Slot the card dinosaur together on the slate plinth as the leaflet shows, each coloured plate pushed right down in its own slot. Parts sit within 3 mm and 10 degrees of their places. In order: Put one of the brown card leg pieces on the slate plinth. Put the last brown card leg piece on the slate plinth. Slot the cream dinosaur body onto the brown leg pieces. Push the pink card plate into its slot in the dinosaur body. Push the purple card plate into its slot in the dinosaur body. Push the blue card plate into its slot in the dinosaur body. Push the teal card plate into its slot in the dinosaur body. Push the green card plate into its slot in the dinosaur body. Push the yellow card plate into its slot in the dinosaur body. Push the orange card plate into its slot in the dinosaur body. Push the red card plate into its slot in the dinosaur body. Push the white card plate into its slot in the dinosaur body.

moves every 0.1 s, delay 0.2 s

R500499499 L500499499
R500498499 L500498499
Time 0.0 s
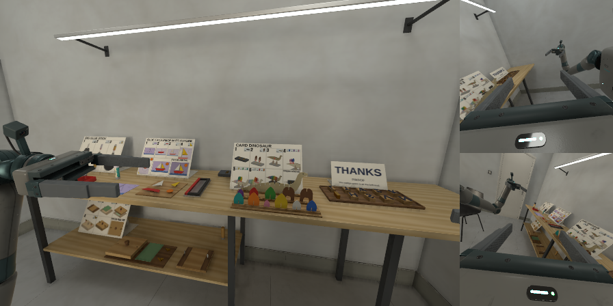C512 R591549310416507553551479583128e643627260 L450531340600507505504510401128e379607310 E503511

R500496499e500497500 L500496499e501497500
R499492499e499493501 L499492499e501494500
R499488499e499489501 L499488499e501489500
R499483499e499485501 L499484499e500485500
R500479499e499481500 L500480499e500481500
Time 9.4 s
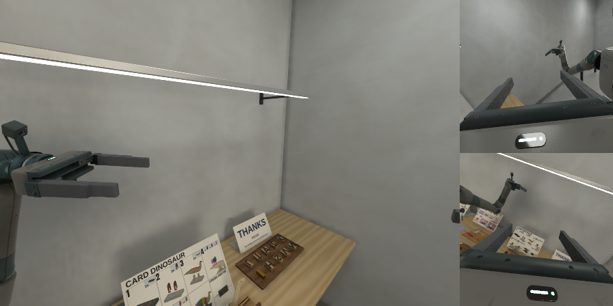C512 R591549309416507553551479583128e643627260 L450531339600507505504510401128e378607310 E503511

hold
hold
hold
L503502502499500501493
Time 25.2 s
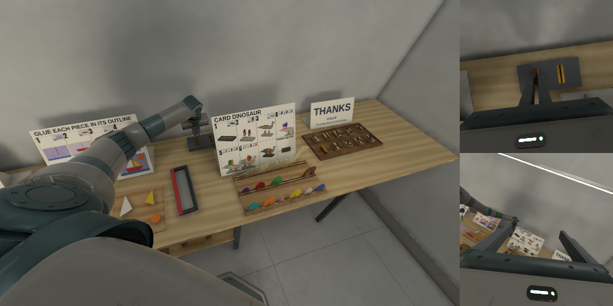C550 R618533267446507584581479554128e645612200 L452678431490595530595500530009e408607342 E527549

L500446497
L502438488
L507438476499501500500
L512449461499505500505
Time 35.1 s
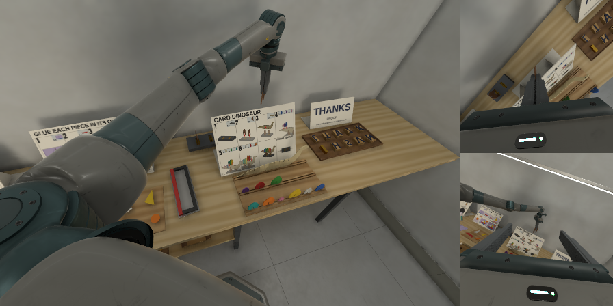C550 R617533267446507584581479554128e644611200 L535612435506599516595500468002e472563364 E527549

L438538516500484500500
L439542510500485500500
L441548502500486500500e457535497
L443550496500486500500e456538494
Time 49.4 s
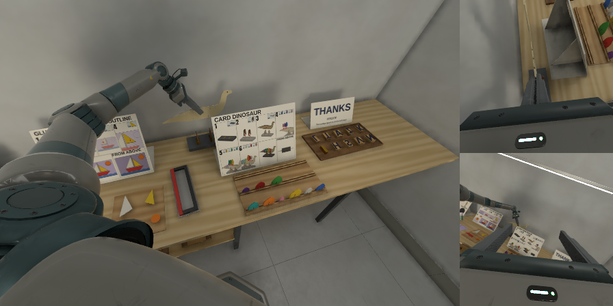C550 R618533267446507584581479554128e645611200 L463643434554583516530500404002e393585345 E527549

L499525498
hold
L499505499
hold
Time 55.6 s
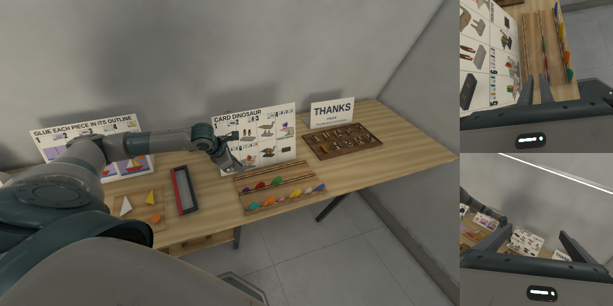C550 R618533267446507584581479554128e645611200 L514658359550585516530500405016e394604337 E527549

L566503467500501501503
L566505467500500501500
L564507468500500501503
L555511472
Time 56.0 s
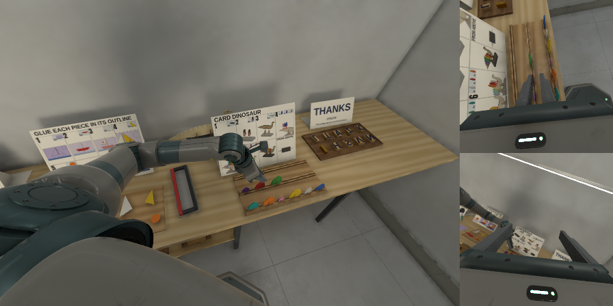C550 R618533267446507584581479554128e645611200 L536659349549586515529500404019e416615340 E527549

L542515478
L525516486
L511515493
L502511498
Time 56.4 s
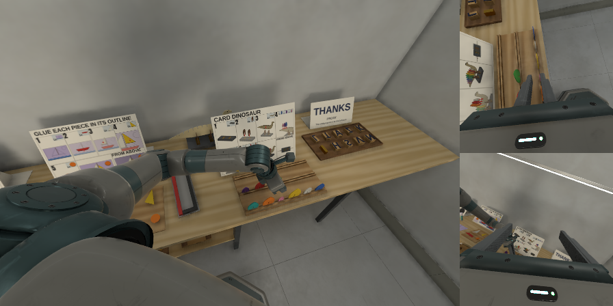C550 R618533267446507584581479554128e644611200 L553663341548587515529500404022e437624339 E527549

L499507499e500500500
hold
L499501500
hold
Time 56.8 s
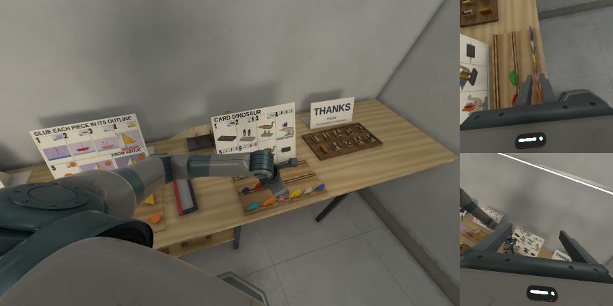C550 R617533267446507584581479554128e645611200 L555667340548587515529500404022e440626337 E527549

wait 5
L498500500
hold
hold
L499508500
L499518500
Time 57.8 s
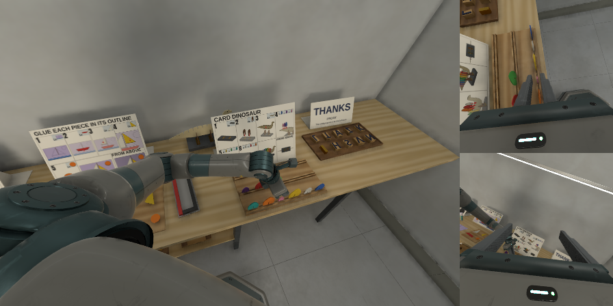C550 R618533267446507584581479554128e644611200 L555667340548586515529500404022e439625338 E527549

L499529500
L499533500
L499532500
L499528500
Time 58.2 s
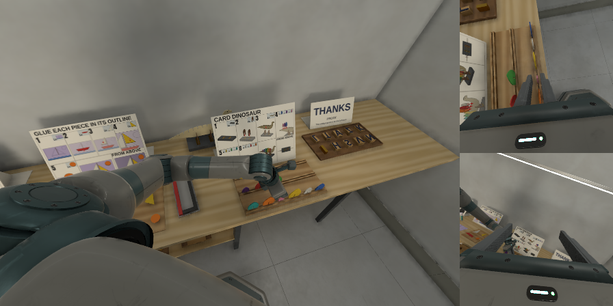C550 R617533267446507584581479554128e644611200 L555672340548587515529500404022e439627336 E527549

L499521500500500500500
L498515499
L499508499
hold
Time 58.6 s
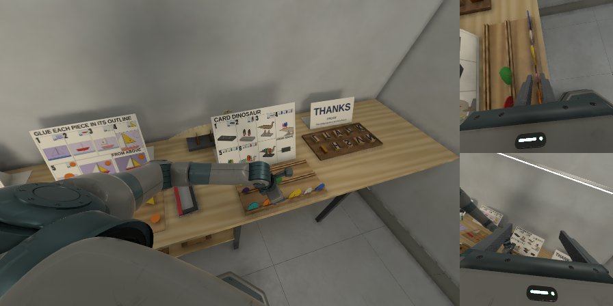C550 R618533267446507584581479554128e644611200 L555682340548587515529500404022e438630333 E527549

hold
hold
L498500500500500500478
hold
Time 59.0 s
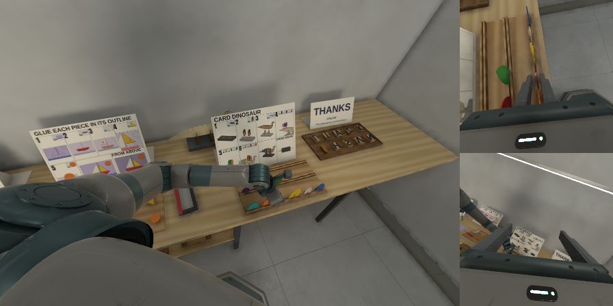C550 R618533267446507584581479554128e644611200 L555684340548587515529500404022e438631332 E527549

hold
hold
hold
hold
L498485500
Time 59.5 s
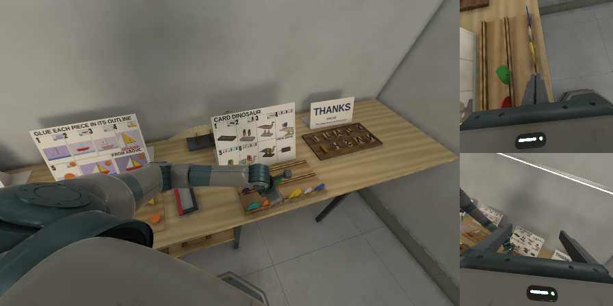C550 R618533267446507584581479554128e644611200 L555684340548587514529500404002e438631332 E527549

L495470500
L484457504500498500500
L469453507500495500500
L455458510500488500500
L446463513500483500500
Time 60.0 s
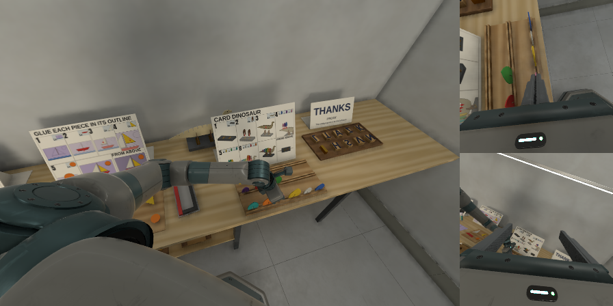C550 R617533267446507584581479554128e644611200 L554677340548587515529500404002e437629334 E527549

L439468515500479500500e455487499
L433471518500479500500e450484498
L430474522500480500500e446479497
L430477526500481500500e444476496
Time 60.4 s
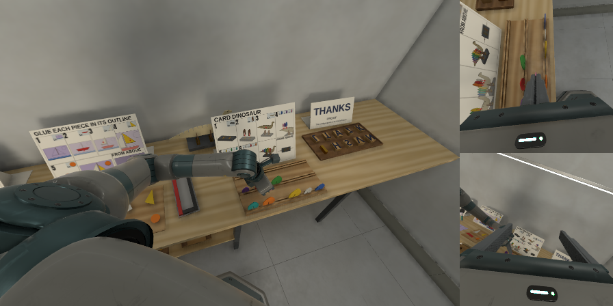C550 R617533267446507584581479554128e645611200 L538665344545586522544500410002e425625336 E527549

L431480531500481500500e443472495
L432483535500481500500
L436487537500480500500
L441489538500477500500
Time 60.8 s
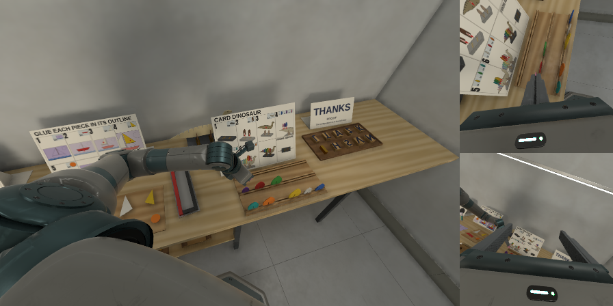C550 R618533267446507584581479554128e644612200 L517657352540586531562500422002e407618334 E527549

L443492540500475501500
L443494544500474501500
L442496548500474501500
L441497551500475500500e473477495
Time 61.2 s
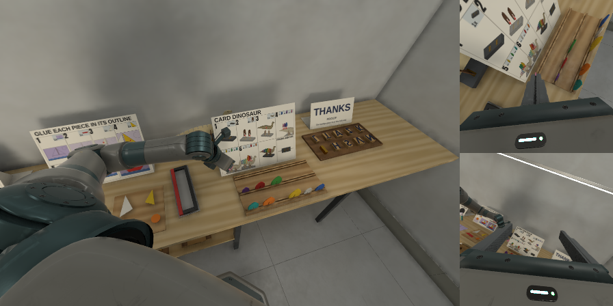C550 R618533267446507584581479554128e645612200 L497654364531587539579499439002e393609331 E527549

L440498552501475500500e476477496
L440499553501476500500
L440499553501476500500
L441499553501476500500
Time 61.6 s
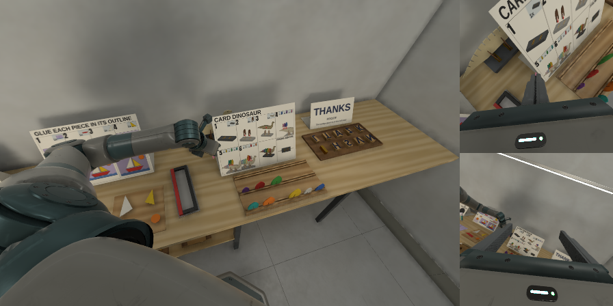C550 R618533267446507584581479554128e645612200 L479653380519587546593499464002e384602329 E527549

L441499553501476500500
L441499552500476501500
L442499550500476501500
L445499548500475501500
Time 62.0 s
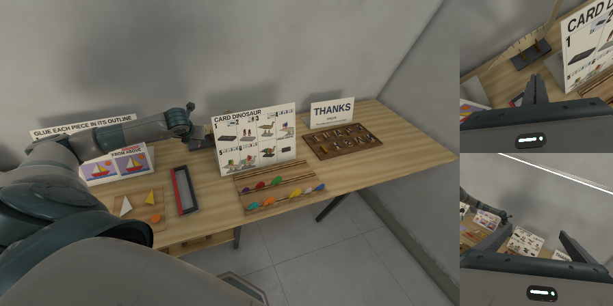C550 R618533267446507584581479554128e645611200 L460652397506587550599499490002e378596328 E527549

L452500541501476500500
L460502534501477500500
L466507529501484501500
L470512526
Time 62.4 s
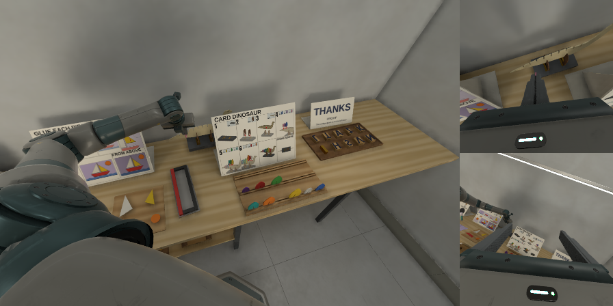C550 R618533267446507584581479554128e645611200 L442653413492587549599499517002e379595329 E527549

L478514519
L487514510
L495510503
hold
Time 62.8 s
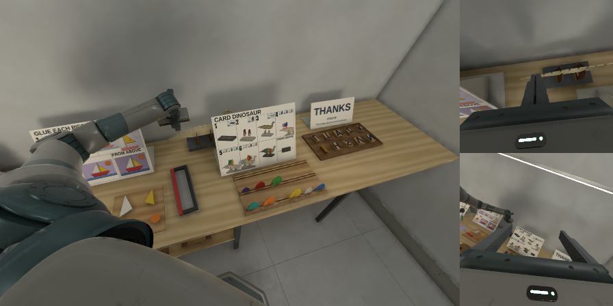C550 R618533267446507584581479554128e645611200 L432656422485587547595500530002e381597330 E527549

hold
hold
hold
hold
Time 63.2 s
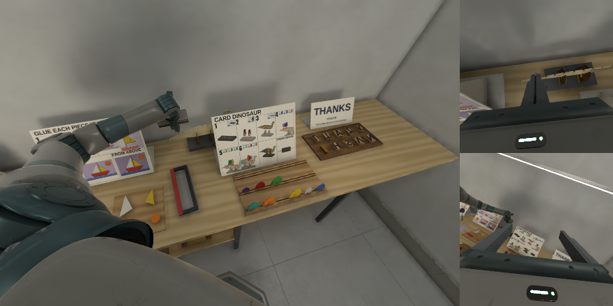C550 R618533267446507584581479554128e645611200 L431659423485587548595500530002e381597330 E527549

hold
L501499498
hold
hold
L500499499
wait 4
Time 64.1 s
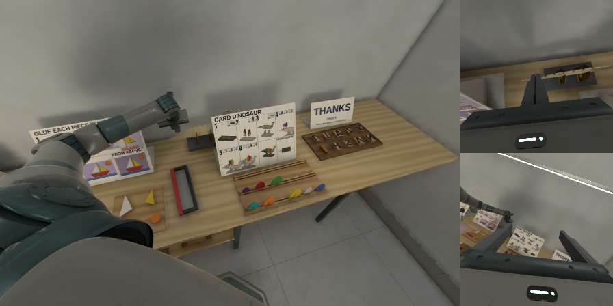C550 R618533267446507584581479554128e645611200 L431659423485587548595500530002e381598330 E527549

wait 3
L500500500
L500502500
L500505500501499499500
L500507500
L500510499
L500512499500500500500
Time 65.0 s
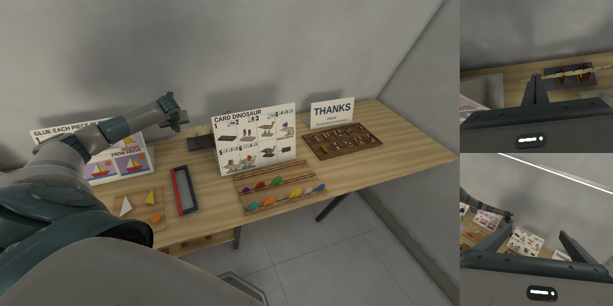C550 R618533267446507584581479554128e645611200 L431660423485587548595500531002e382598330 E527549

L500513499
L499513499
L499511499
L499508499
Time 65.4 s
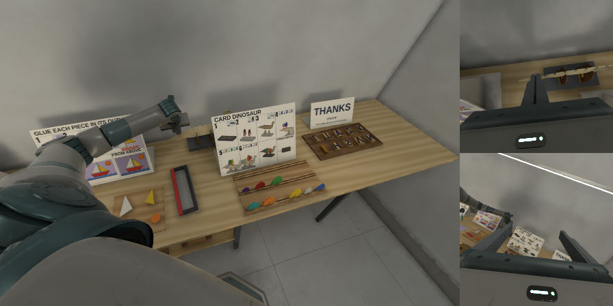C550 R618533267446507584581479554128e645611200 L431664423485587548595499531002e382600329 E527549

hold
hold
L500500499
hold
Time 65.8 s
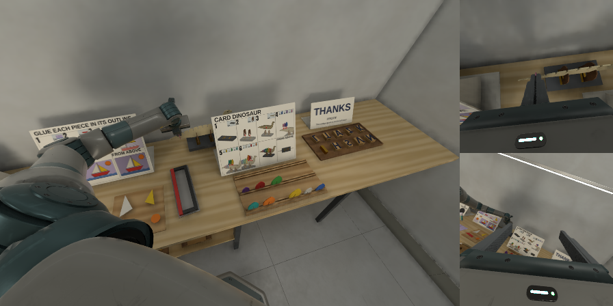C550 R618533267446507584581479554128e645611200 L431667423485586548595500531002e383601329 E527549

hold
L500499499500500500514
L500499499500500500508
hold
hold
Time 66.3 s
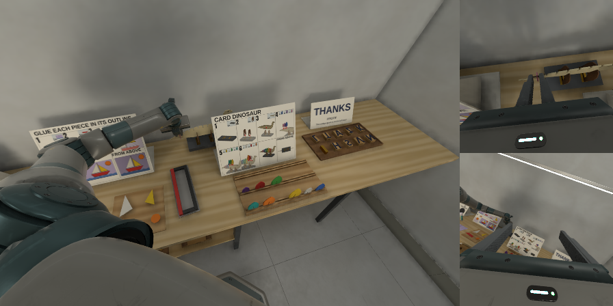C550 R618533267446507584581479554128e645611200 L431667423485586548595500531015e383601329 E527549

L500492499
L499479499
L505467494
L515460485e497486506
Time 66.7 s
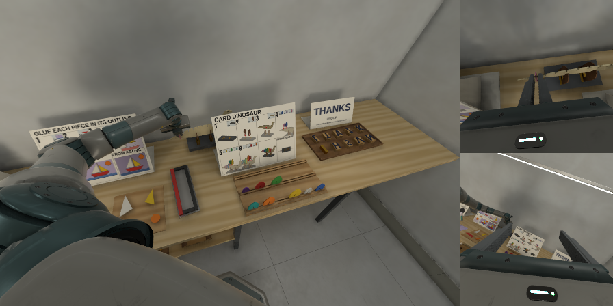C550 R618533267446507584581479554128e645611200 L431666423485587548595500531010e383601329 E527549

L523465478500504500500
L526476477500510500500
L526488478500517500500
L526495479501521499500
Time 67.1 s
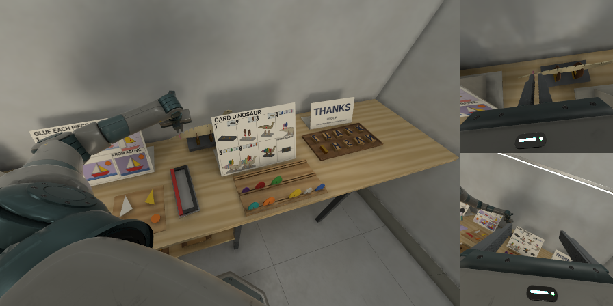C550 R618533267446507584581479554128e645611200 L436655419486586548596499529010e381597330 E527549

L531500475501524499500
L537502469501525499500
L542503464501525499505
L545503462501525499500
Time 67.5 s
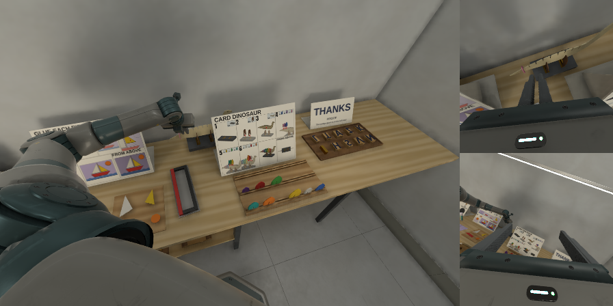C550 R618533267446507584581479554128e645612200 L445653412498586551600499506010e378594328 E527549

L547504460501525499500
L547504460501525499497
L547504460501525499500
L546504459500525499500
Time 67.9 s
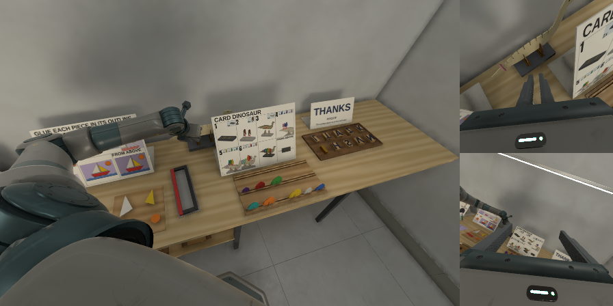C550 R618533267446507584581479554128e645612200 L460655400512585551598499479014e376595326 E527549

L546503459500525499500e507507502
L546503459501525499500e508508503
L546503459501525499500e510509504
L546504459501525499505e513512505
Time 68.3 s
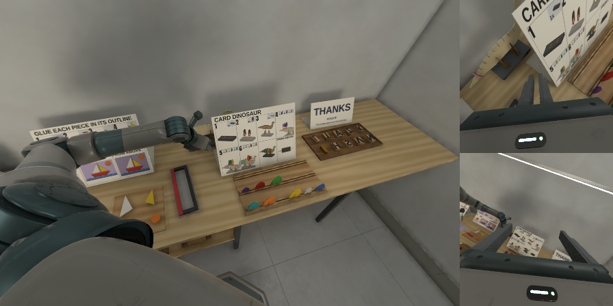C550 R618533267446507584581479554128e645612200 L475656387526585546588499453012e377597326 E527549

L545503458501525499500e515512506
L545504458501524499500
L544504458501525499500
L543504459501525499500
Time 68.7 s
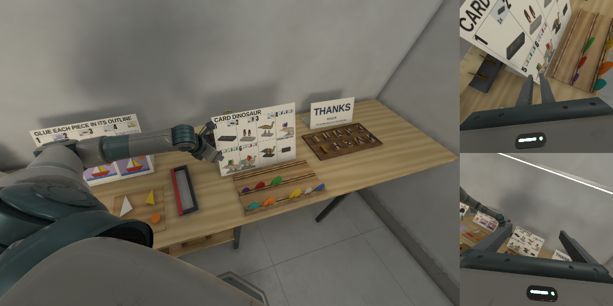C550 R618533267446507584581479554128e645612200 L490658375538584539572499430017e381601327 E527549

L539503463501525499500
L533502467500525499503
L529503472500523499500
L527505473500520499497
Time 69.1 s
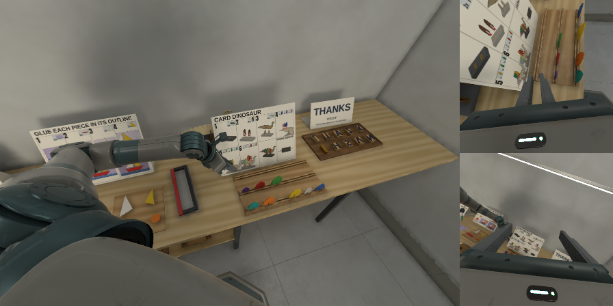C550 R618533267446507584581479554128e645612200 L504659362548583528550500413017e387605329 E527549

L526509474501515499500
L524514476500509500505
L518516482
L511516488500501500500
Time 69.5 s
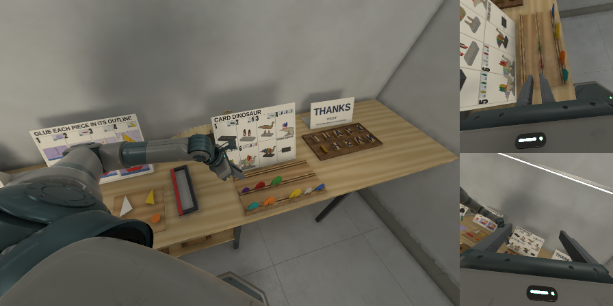C550 R618533267446507584581479554128e645611200 L513661354553583517531500405017e392608332 E527549

L504512494
L500508498
L499505499
hold
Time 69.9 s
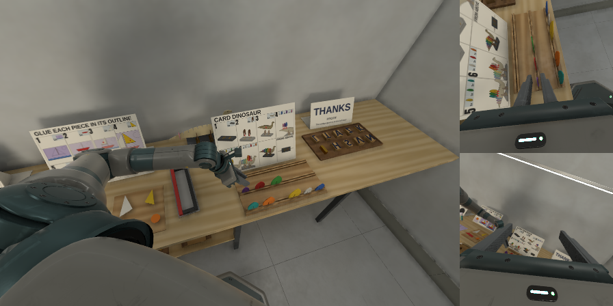C550 R618533267446507584581479554128e645611200 L516666350554583516529500404022e396613331 E527549

hold
hold
hold
L499511500e501501500
L499523501
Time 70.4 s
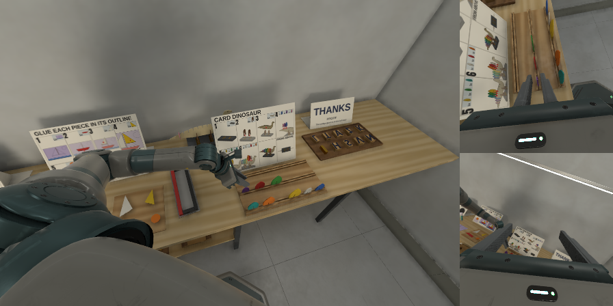C550 R618533267446507584581479554128e645612200 L517667350554583516529500404022e396614330 E527549

L499534501
L499537500
L499531499
L499522499
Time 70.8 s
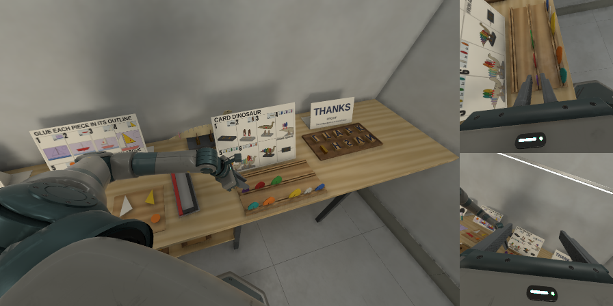C550 R618533267446507584581479554128e645611200 L517674351554583516529500404022e396615329 E527549

L499512499
hold
hold
hold
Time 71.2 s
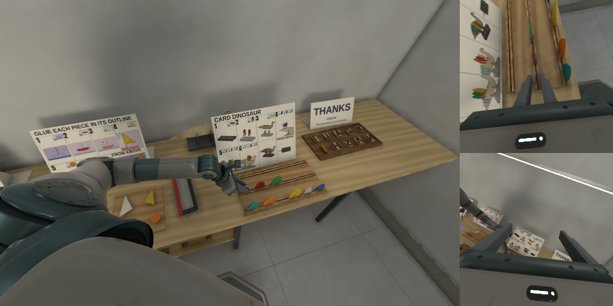C550 R618533267446507584581479554128e645611200 L517682351554583516529500404022e397618327 E527549

L499499500500500500478
hold
hold
hold
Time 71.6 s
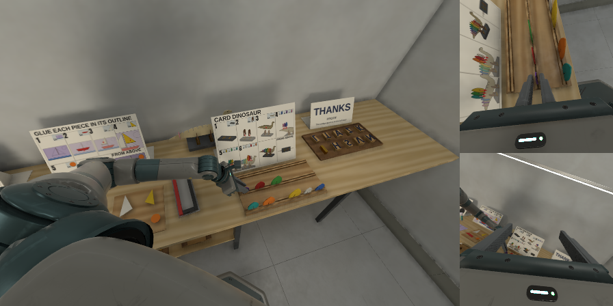C550 R618533267446507584581479554128e645611200 L517682351554583516529500404003e397619326 E527549

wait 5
L499500500
hold
hold
L498486501
L495472502
L485459509500499500500
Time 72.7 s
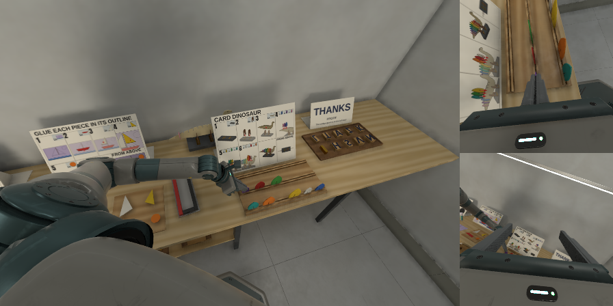C550 R618533267446507584581479554128e645611200 L517682351554583516529500404002e397618327 E527549

L473458515500497500500
L468465519500490500500
L468475519500483500500e479482497
L466482521500478500500e480487493
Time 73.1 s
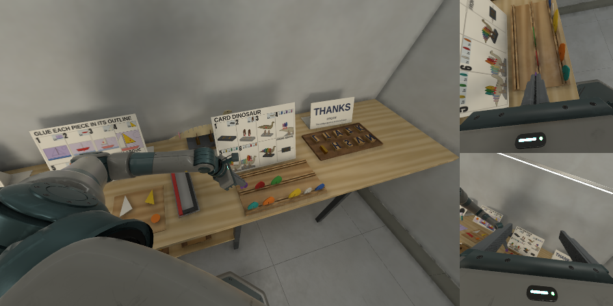C550 R618533267446507584581479554128e644611200 L513672353553583517530500405002e393613329 E527549

L461484525500475500500e478486491
L455483529500474500500e475483490
L449482532500474500500e473479490
L447482532500474500500e474477491
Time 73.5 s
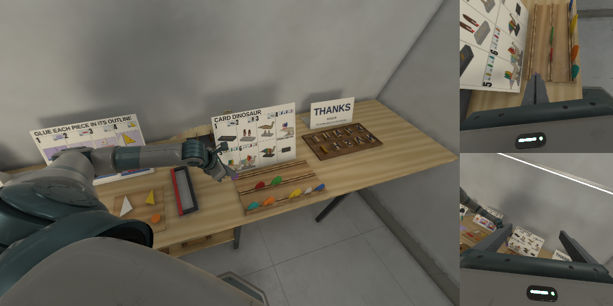C550 R618533267446507584581479554128e645612200 L502665360549583527549500413002e385607327 E527549

L446482533500474500500e475476492
L447482532501474500500e478476493
L448482532501474500500
L450484532501474500500
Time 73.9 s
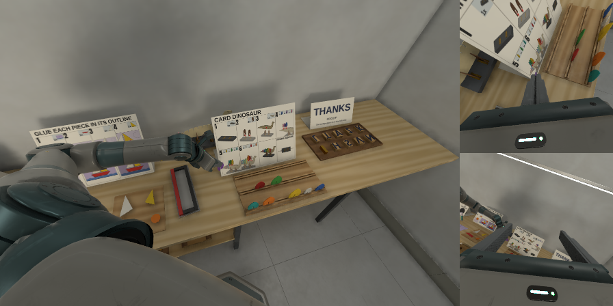C550 R618533267446507584581479554128e645612200 L486660370539583540572499431002e377600324 E527549

L453485532500474500500
L455486531500474501500
L457487531500475501500
L458487533500475501500
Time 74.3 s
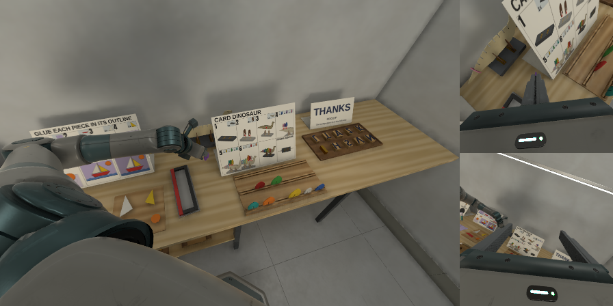C550 R618533267446507584581479554128e645612200 L470654381526583550589499454002e371593322 E527549

L458488537500476500500
L456488544500476500500
L456489552501476500500e508500510
L462492556501475501500e518509516
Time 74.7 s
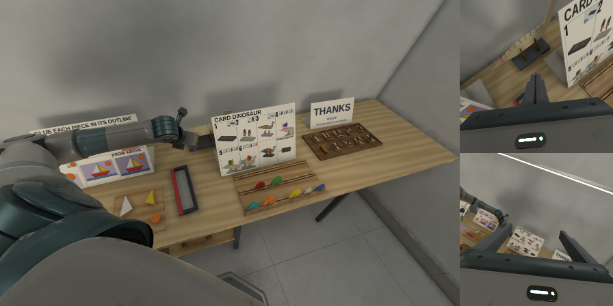C550 R618533267446507584581479554128e645612200 L456651391512583554598499480002e370590322 E527549

L469495556501474501500e527518520
L477498549500474500500
L482501542501476500500
L486507537501482501500
